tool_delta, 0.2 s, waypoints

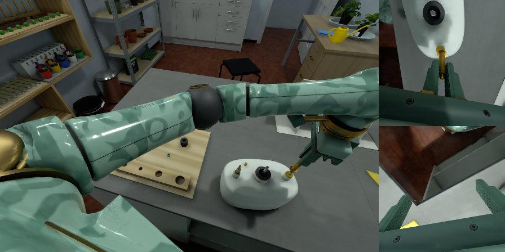R 368 409 -57, 0 100 0, -82 0 57, 110. L 306 374 225, 0 100 1, 43 -1 90, 11. Base. Head 35 47. Camera 597, 0 74 68, 100 0 0

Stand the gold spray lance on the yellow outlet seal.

L500497507500500500489
